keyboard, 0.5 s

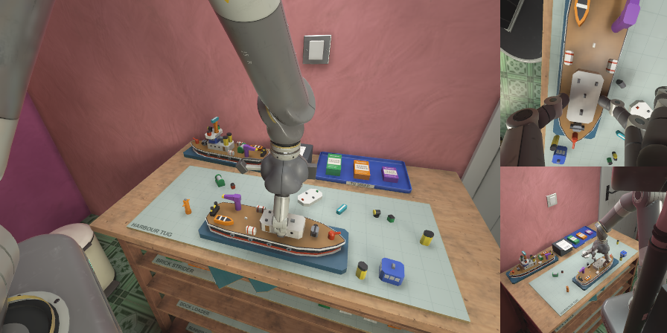R 56 423 442, -1 100 1, 21 -1 98, 51, tips 0 -38 176, 30 122 159, 0 36 178, -30 123 159. Base. Camera 505, -3 53 85, 100 5 0

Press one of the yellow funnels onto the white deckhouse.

> d58 r30 s42 e18 x14 thumb 0 -2 0 index 0 -4 3 middle 0 1 1 ring 0 -5 4
